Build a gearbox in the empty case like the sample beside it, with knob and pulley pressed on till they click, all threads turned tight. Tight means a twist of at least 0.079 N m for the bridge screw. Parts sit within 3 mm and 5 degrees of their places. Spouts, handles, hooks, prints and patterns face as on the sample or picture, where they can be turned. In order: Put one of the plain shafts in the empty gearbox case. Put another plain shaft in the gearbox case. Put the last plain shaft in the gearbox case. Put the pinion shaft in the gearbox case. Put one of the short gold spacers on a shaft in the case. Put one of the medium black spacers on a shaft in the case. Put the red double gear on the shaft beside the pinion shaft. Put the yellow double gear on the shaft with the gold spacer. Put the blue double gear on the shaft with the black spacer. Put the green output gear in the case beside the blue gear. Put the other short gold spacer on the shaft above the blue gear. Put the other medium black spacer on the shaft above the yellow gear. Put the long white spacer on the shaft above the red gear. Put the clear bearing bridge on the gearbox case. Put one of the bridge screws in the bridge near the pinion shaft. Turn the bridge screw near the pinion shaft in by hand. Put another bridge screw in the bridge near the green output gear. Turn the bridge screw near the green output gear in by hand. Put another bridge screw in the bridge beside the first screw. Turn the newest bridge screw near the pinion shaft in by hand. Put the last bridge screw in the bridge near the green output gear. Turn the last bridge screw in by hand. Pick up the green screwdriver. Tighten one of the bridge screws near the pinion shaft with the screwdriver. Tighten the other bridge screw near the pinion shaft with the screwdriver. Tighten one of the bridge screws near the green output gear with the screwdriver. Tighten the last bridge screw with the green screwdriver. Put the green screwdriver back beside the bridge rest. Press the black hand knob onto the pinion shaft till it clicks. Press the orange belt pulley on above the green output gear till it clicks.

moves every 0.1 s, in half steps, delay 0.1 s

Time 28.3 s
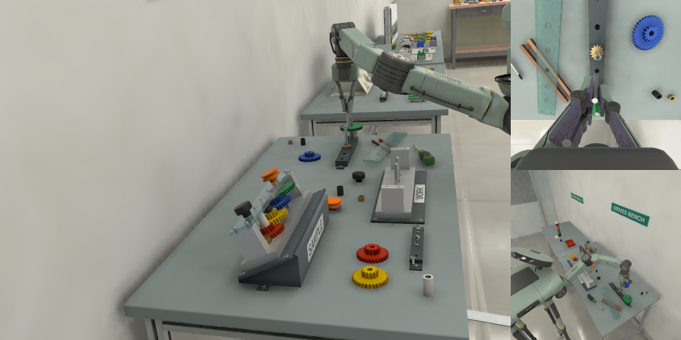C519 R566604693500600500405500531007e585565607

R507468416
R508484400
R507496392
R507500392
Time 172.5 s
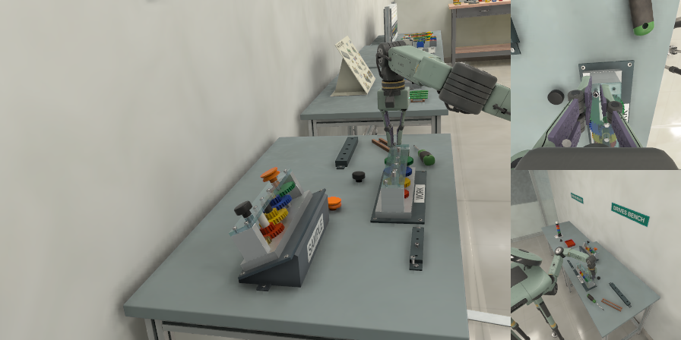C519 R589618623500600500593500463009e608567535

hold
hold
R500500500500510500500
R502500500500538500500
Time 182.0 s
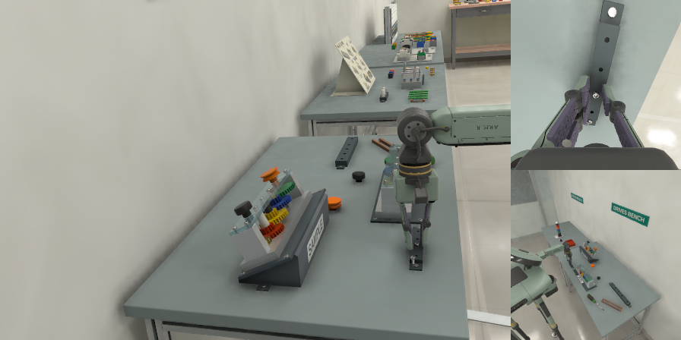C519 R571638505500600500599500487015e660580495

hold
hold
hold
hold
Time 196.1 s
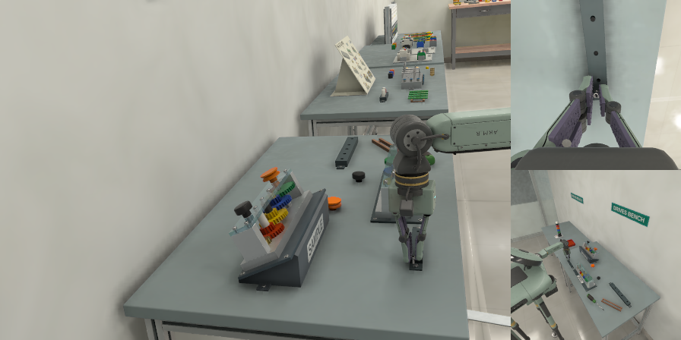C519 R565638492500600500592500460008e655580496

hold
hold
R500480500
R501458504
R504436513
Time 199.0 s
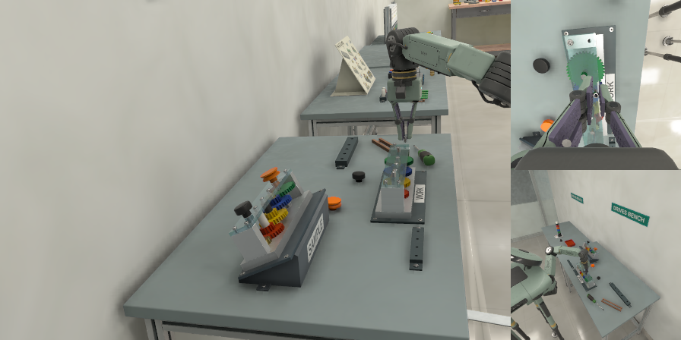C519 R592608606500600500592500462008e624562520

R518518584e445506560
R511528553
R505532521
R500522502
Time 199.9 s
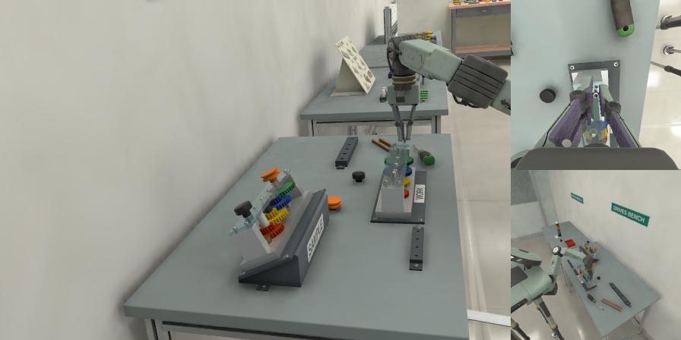C519 R596614621500600500592500462008e612564533

R500512500
R500512500
R500510498
R500510498
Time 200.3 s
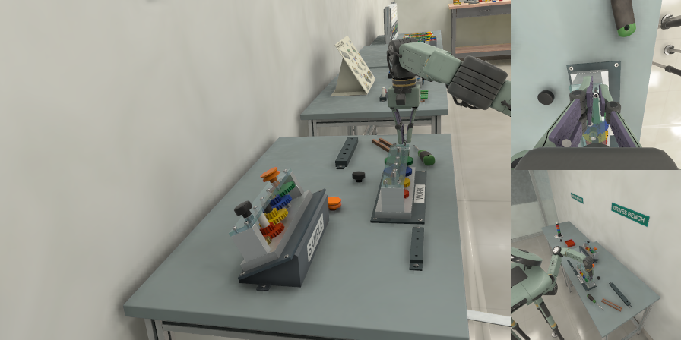C519 R596617621500600500592500462008e612564532

R500510500
hold
hold
R500500500500500500510
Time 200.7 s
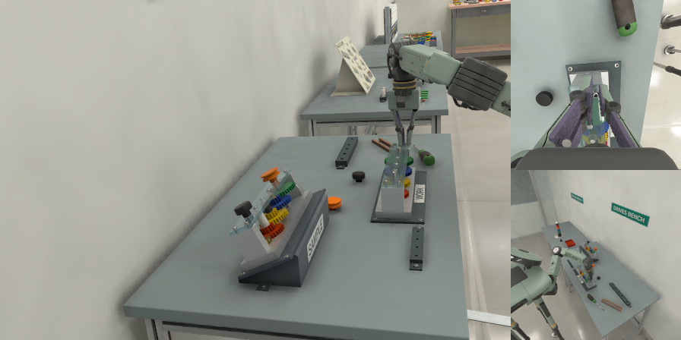C519 R596618621500600500592500462008e612565532

R500500500500500500506
hold
R500500500
hold
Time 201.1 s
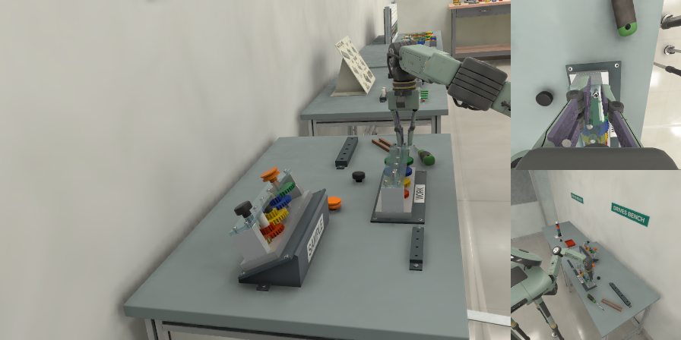C519 R596618621500600500592500462014e612565532

R500500500
R500498500
R500496500
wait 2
R500500500500500500486
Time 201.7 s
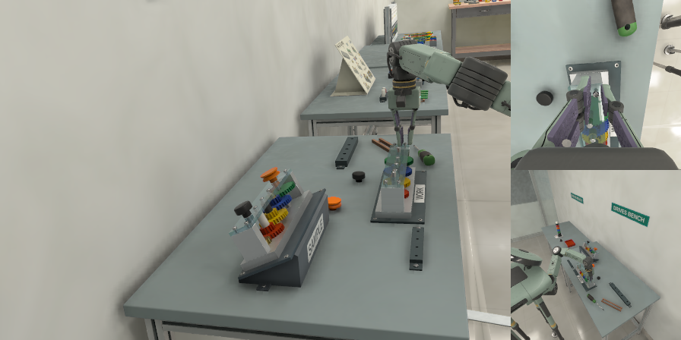C519 R596618621500600500592500462014e612565532

hold
hold
hold
hold
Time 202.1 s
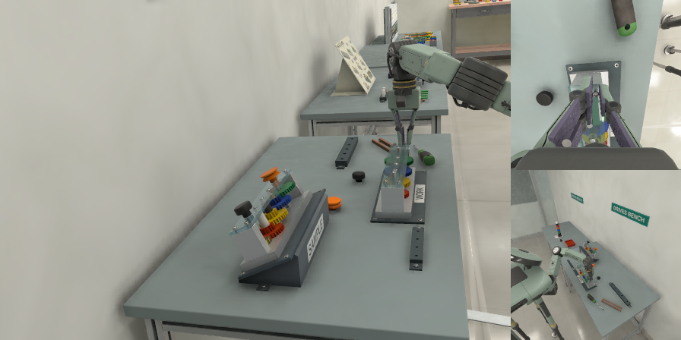C519 R596618621500600500592500462009e612565532

hold
R500500500500502500500
R502500500500522500500
R502500498500548500500
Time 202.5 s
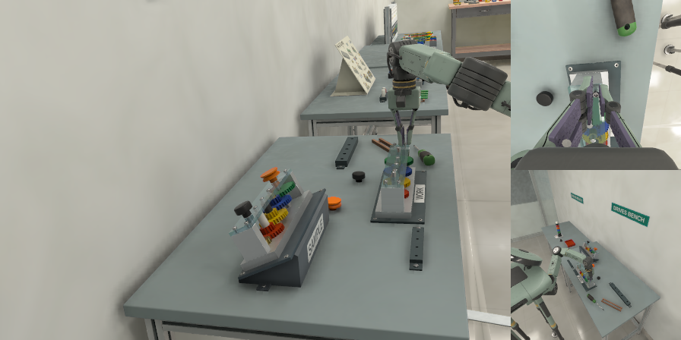C519 R596618621500600500591500460008e612565532

R504500499500576500500e478542500
R505500497500596500500
R503500496500606500500
R503500494500606500500e488532500
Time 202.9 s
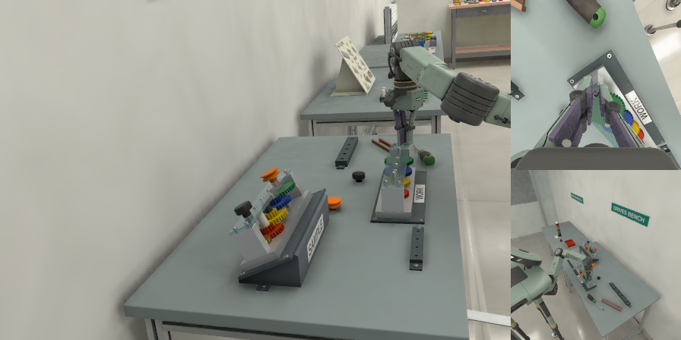C519 R597618620500600500552500415008e608572532

R501500494500606500500e496516499
R501500494500608500500e503502496
R499500496500608500500e505496497
R499500496500608500500e503500496
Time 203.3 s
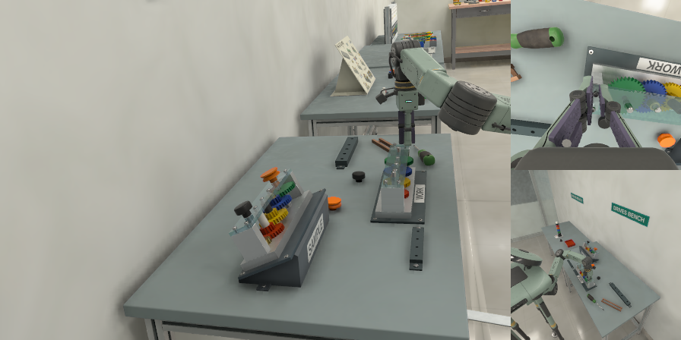C519 R597618619500600500475500403008e606577531

R497500495500606500500e505496497
R496500497500608500500e500502500
R494500497500606500500e502498498
R494500499500604500500e502496500
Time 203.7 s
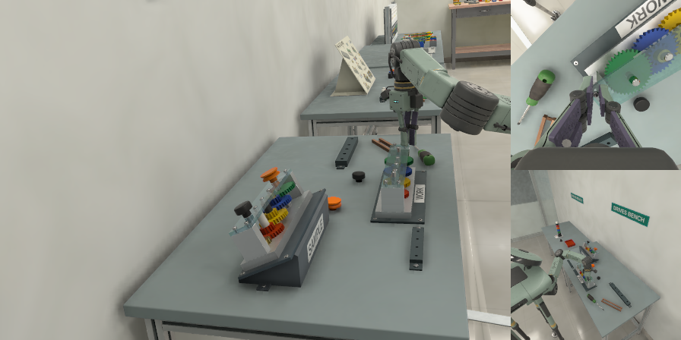C519 R596618618500600500413500451008e607577530

R494500499500606500500e500500502
R494500501500606500500e502494502
R495500503500608500500e497500504
R495500503500606500500e499494504
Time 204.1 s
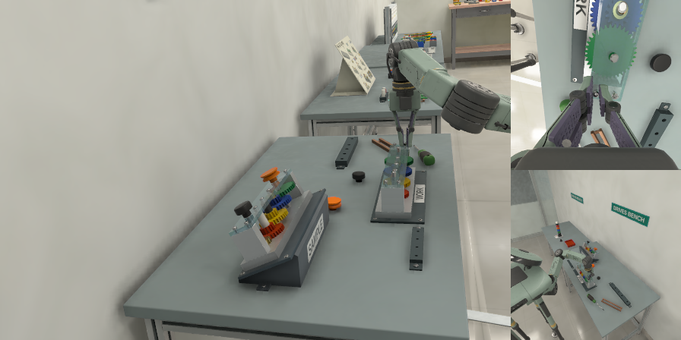C519 R595618618500600500404500527008e607576530

R495500505500606500500e495502507
R497500506500608500500e497500506
R497500506500608500500e497498506
R499500506500606500500e497498506
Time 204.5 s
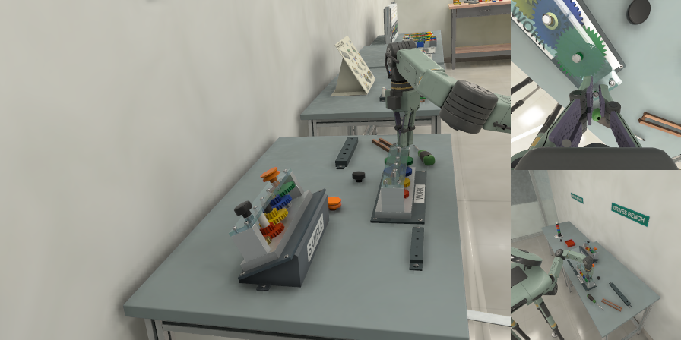C519 R594618619500600500452500588008e607576531

R499500506500594500500
R501500506500574500500e499494504
R501500504500544500500e508478499
hold
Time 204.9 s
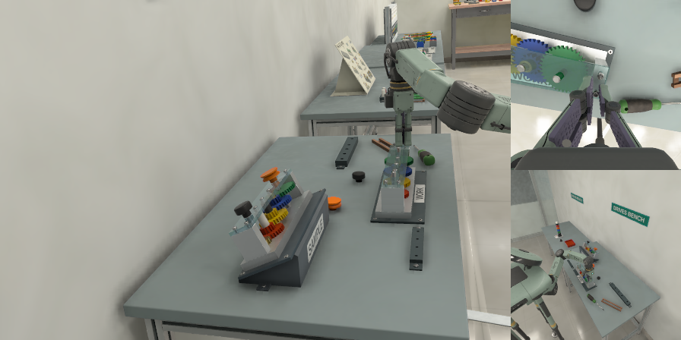C519 R594618620500600500514500599008e606577532

R500500500500502500500
R500500500500500500500
hold
R500500500500500500510
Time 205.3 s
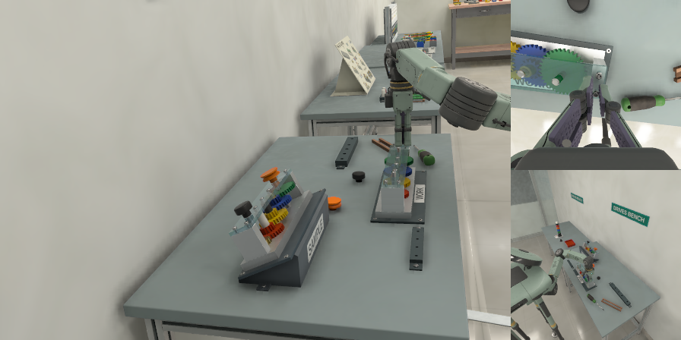C519 R594618620500600500517500599008e607575532

R500500500500500500506
hold
hold
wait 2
R502484502500496500534
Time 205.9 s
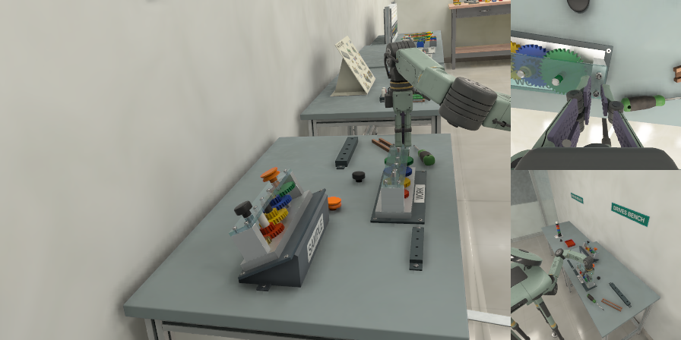C519 R594618620500600500517500599014e607575532

R503468505500488500500
R510464512500464500500
R519472519500440500500
R528484527500426500500e511454520
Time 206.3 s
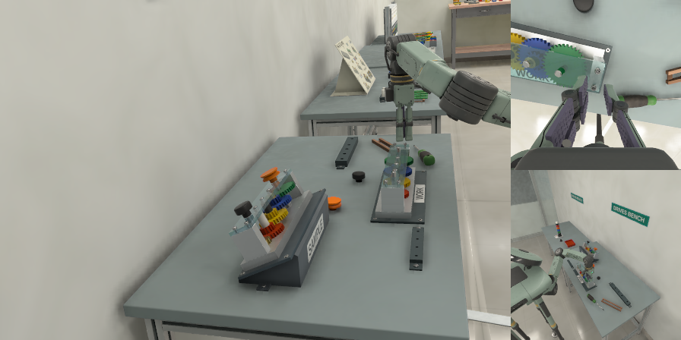C519 R595613621500600500504500600028e608570533

R535494534500418500500e495476528
R538498539500416500500e480498533
R538500539500416500500e474510536
R536504537500416500500e480502533
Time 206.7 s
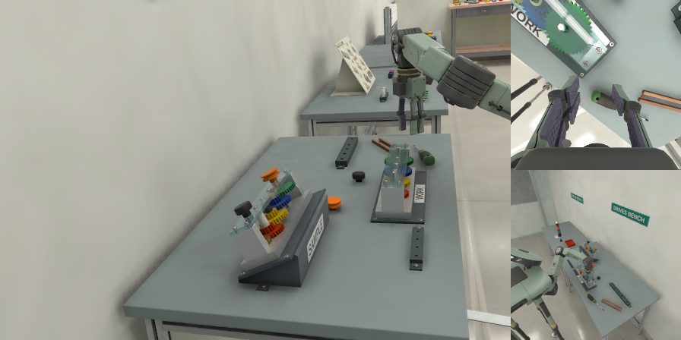C519 R602610628500600500448500585048e607565539

R534508536500416500500e482500533
R533514534502414500500e480508533
R531524532502418500500e480514531
R531536530500438500500e478516533
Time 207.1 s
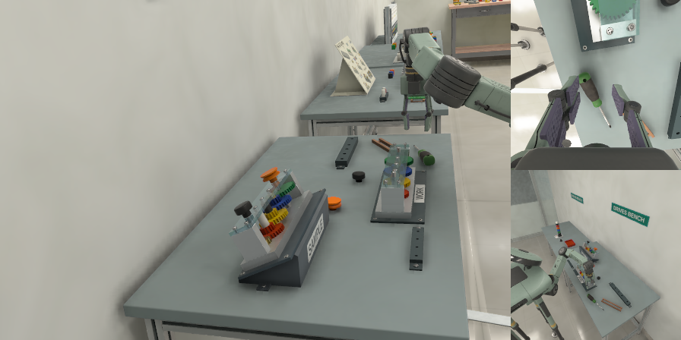C519 R610612636500600500408500538048e603565547

R529546529500458500500e482512532
R526558527500480500500
R523564522
R515556517
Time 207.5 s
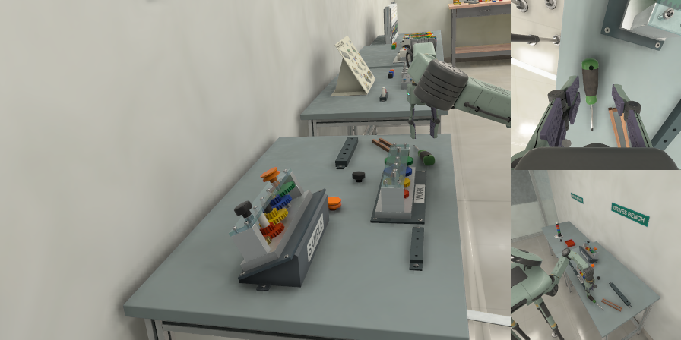C519 R616622642500600499400500506048e599568554

R509538510502500500500
R506520503
R502506500
hold
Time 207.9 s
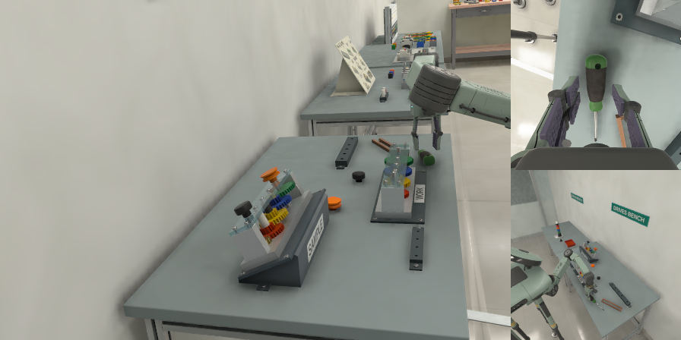C519 R618631644499600500400499506048e597570557

hold
hold
R498512500
R498526502
R500534502500498498500
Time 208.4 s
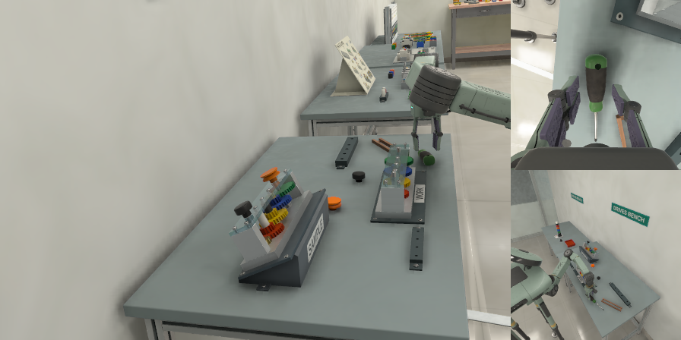C519 R618632644499600500400500506048e597571557

R500536500
R500532500500500500500
R500526500
R502516500
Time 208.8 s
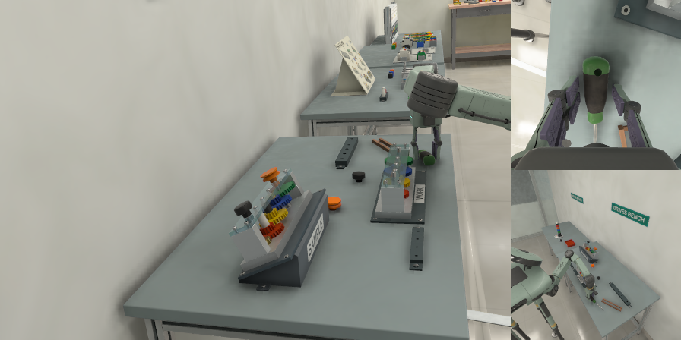C519 R618639645500600500400500505048e595574557

hold
hold
hold
R500500500500500500460
R500500500500500500460
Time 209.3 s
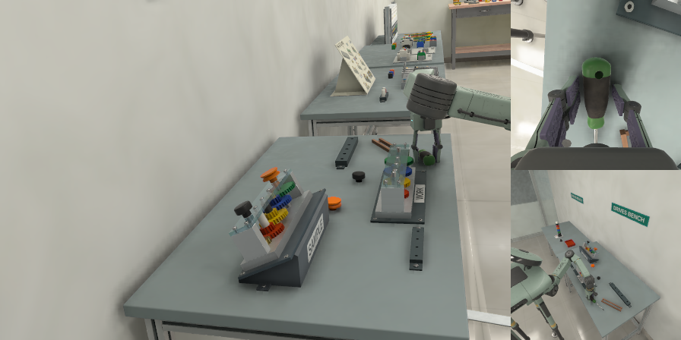C519 R618641645500600500400500505048e595574557

R500500500500500500460
R500500500500500500460
R500500500500500500463
hold
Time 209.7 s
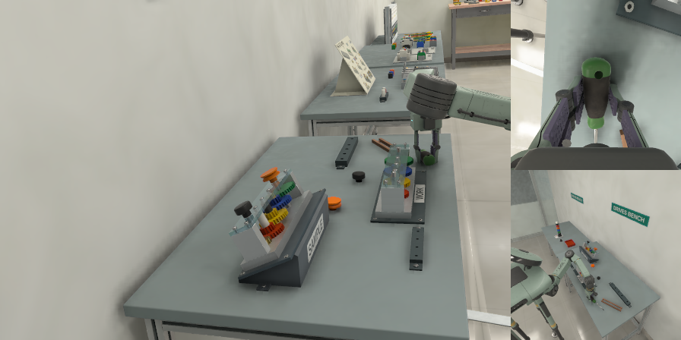C519 R618641645500600500400500505034e595574557

hold
hold
hold
hold
R500482500
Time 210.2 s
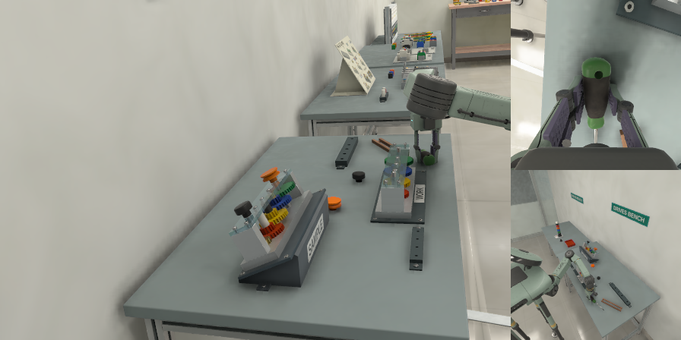C519 R618641645500600500400500505034e595574557

R498460500
R495436493498502502500
R494422485496502501500e505490493
R491416480494502501500e499504496
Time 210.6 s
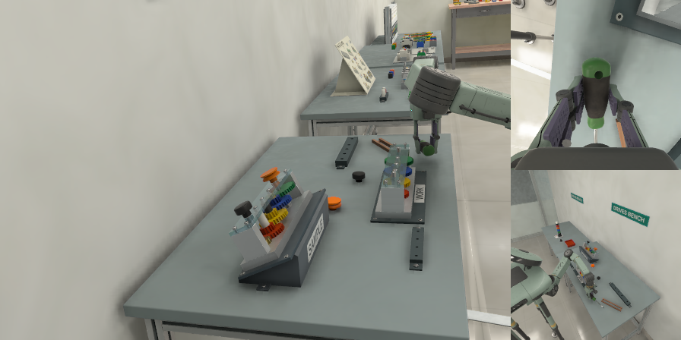C519 R618631643499600499400499506034e597571557

R488418478492504501500e505490497
R488416474492504501500e513472494
R489416470492504501500
R482422460492504501500
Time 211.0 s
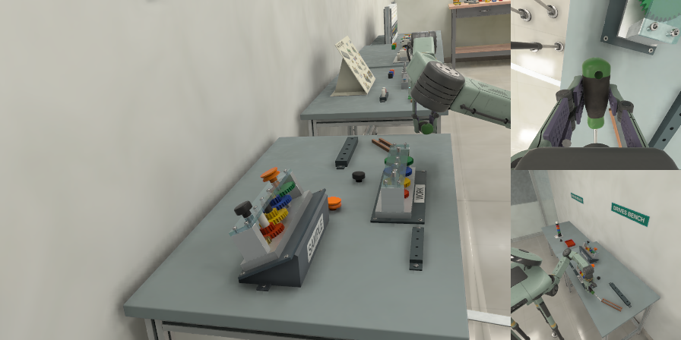C519 R615613638499600494400499508034e598569555

R476434451492502501500e528468468
R472444438491502503500e532474457
R469456430491504503500e526490454
R463464419489504502500
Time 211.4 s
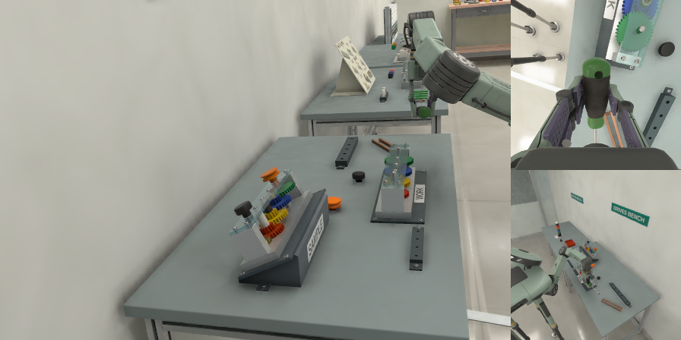C519 R610599627497599489401499511034e603563548

R459472410487506502500e534498443
R456480403487506502500e552484434
R454484401487504502500e567472430
R454490401487504502500e570474435
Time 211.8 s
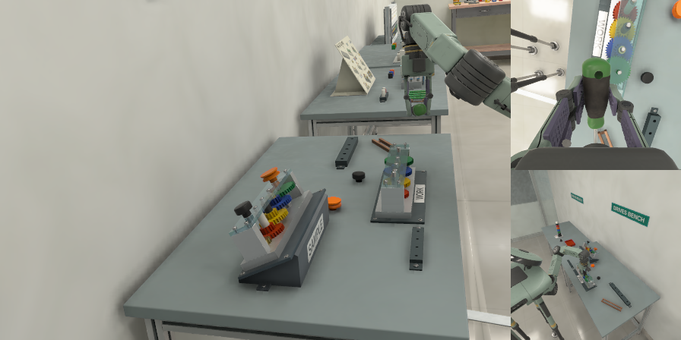C519 R601593607496598481401499515034e611562535

R454496399489506502500e569482439
R454498401491504503500e564490446
R454500401489504502500e559494453
R456500401489504502500e553498460
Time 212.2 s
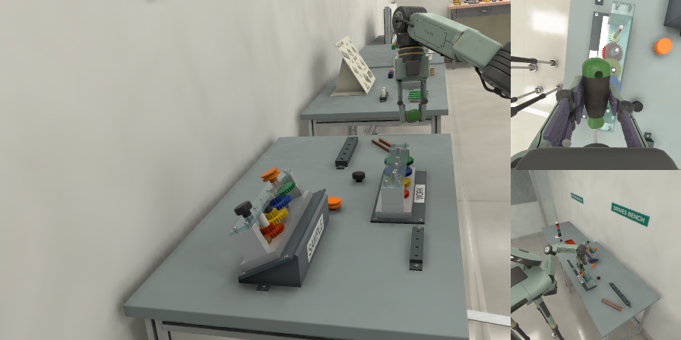C519 R591592585494596474402499518034e626558522

R454500401489504504500e549502462
R454500401491504503500e542506467
R454500401489506502500e538510470
R454500401489506502500e531514475
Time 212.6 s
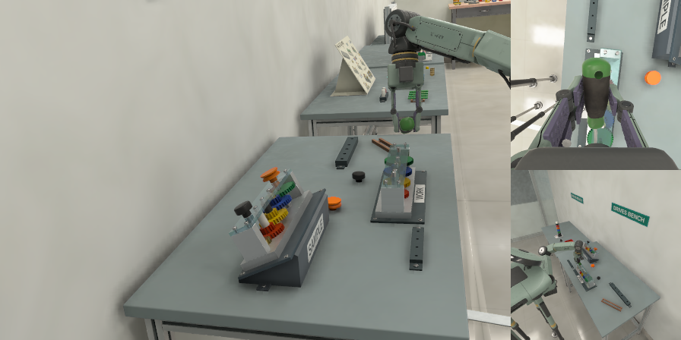C519 R581592564492594468402499522034e637558514

R454500401489504502500
R452500399491504505500
R454502403491504505500
R454500403489504502500
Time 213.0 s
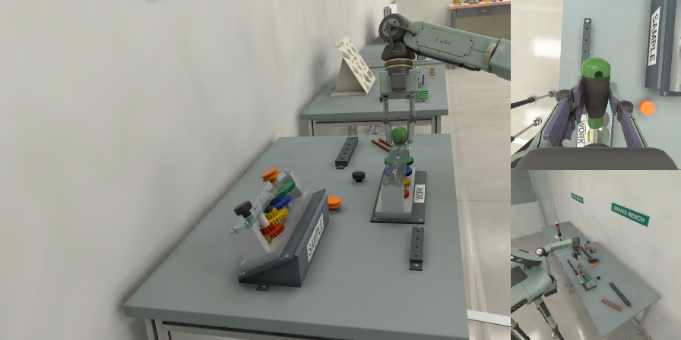C519 R572592542489592462403499525034e643562508

R452500401489504502500
R454500403489506504500
R454502401489506504500
R457510409491504503500
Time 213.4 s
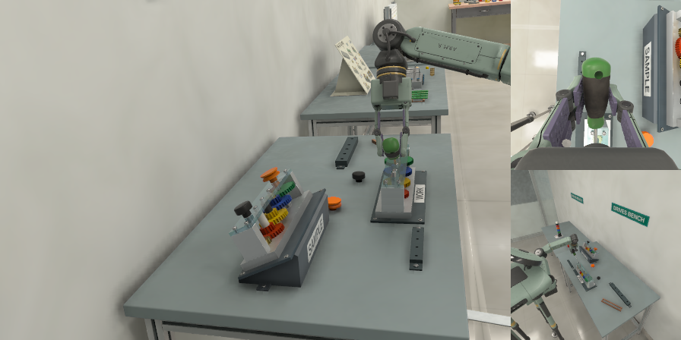C519 R562592521487589456404500529034e645564506

R461522420493504503500
R474548453
R490570486
R496568501
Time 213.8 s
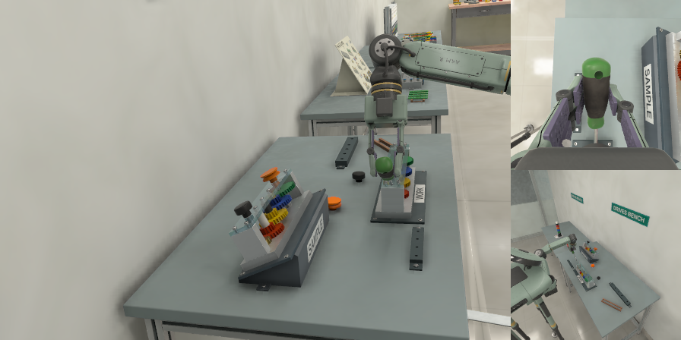C519 R556600506485587453405500530034e646568504

R498548502
R500524502500500500500
hold
hold
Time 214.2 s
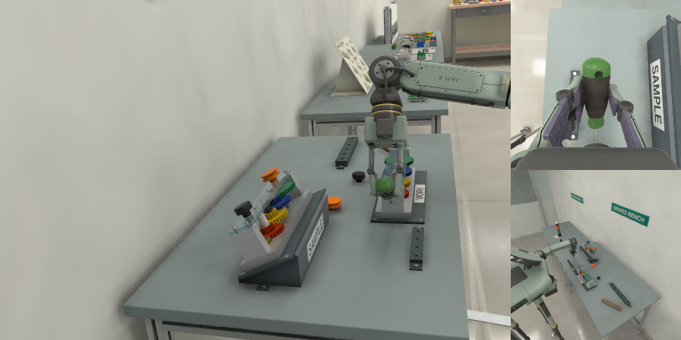C519 R555608507485586452405500530034e647572501

hold
R506504515e498506498
R511504532502500498500e494506499
R513490543509500497500
R513474543515500494500
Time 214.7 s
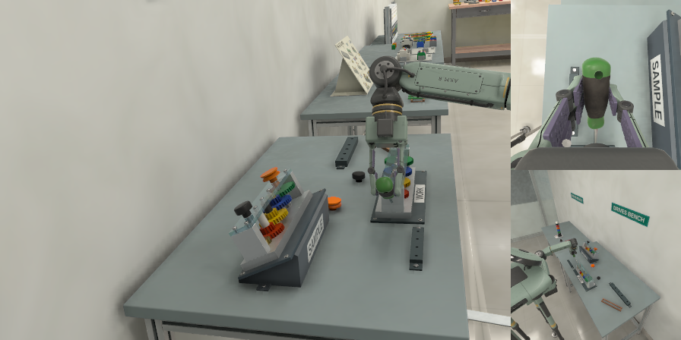C519 R557609510485587453405500531034e646573501

R515466545521500493500
R514462547526500492500e494478513
R513464545524500492500e499466516
R514468547524500492500e496474513
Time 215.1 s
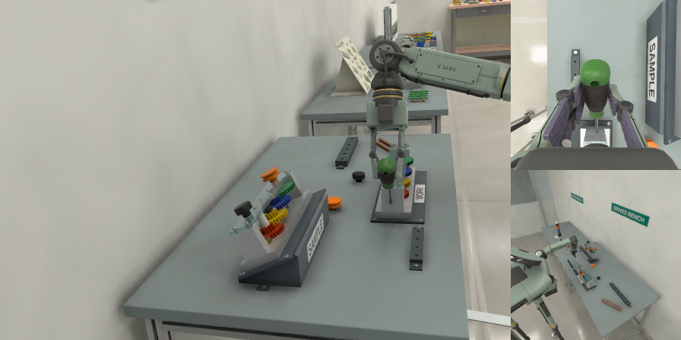C519 R559602519488593464405499530033e645570503

R516472549524500492500
R518478552526500492500
R517482554526500492500
R517486556524500492500
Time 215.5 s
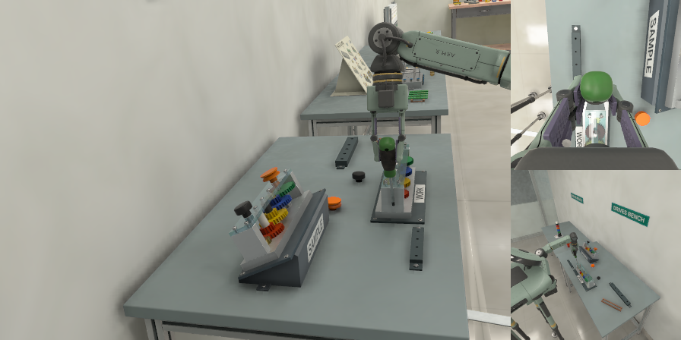C519 R563596529493598479405500530033e644566505

R516492551522500492500
R513496545521500493500
R510498536519500495500
R509500530515500494500
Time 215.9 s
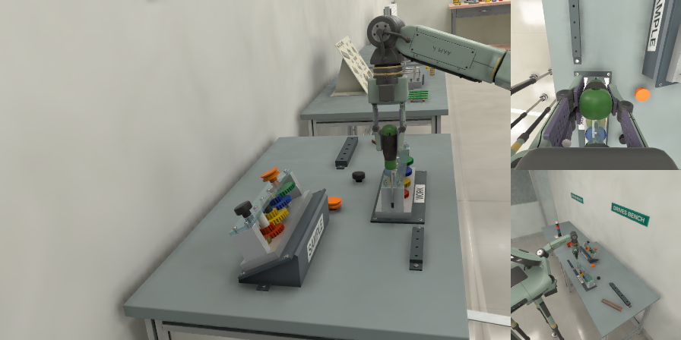C519 R566594540498600493405500530033e642567506

R507500519511500496500
hold
hold
hold
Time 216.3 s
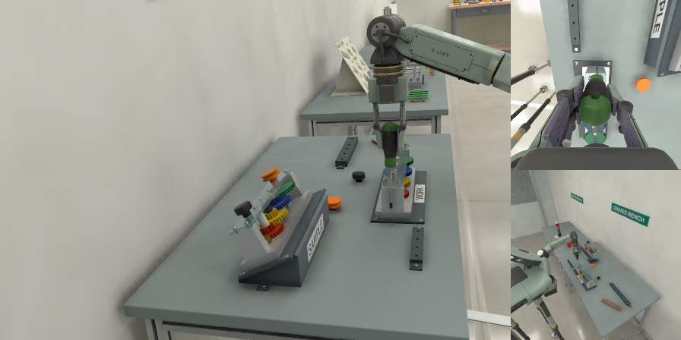C519 R567594544500600499405500530033e641568506

R500482500
R499460496
R497438493
R497428491e498458524
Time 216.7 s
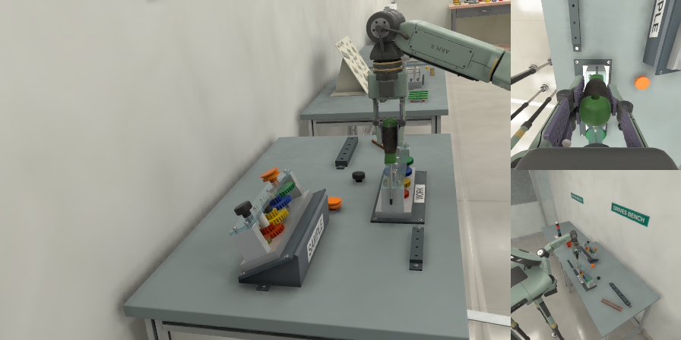C519 R567590544500600500405500530033e640567507

R497438495500496502500e504454525
R498458498500488500500e507460521
R498480502498460500500
R497492504498430500500
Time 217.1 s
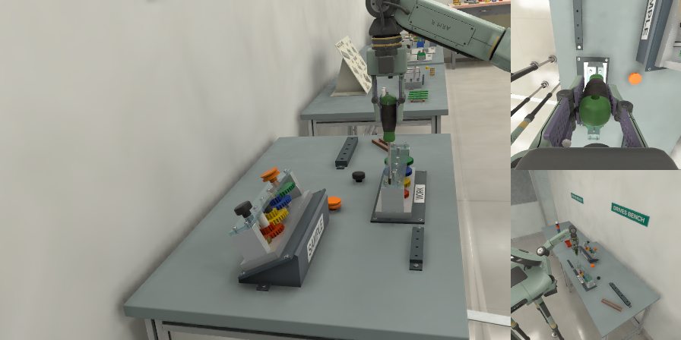C519 R567578543501600501404500527033e640558511

R499498504498414500500e505488505
R499498504500412502500e502496502
R497500506500410502500e502496502
R499498508500410500500e497498504
